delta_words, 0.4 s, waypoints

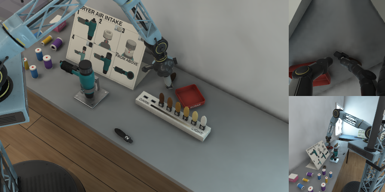R 137 1422 1310, 27 96 6, -10 -3 99, 18, tips 0 -23 176, 30 122 159, 0 18 177, -30 125 157. Base. Camera 1456, 1 76 65, 100 -1 0

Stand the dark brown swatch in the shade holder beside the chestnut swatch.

R up 2 away 1 tipaway 0 open 10t500499500i500503497m500511503r500500499 B500500500
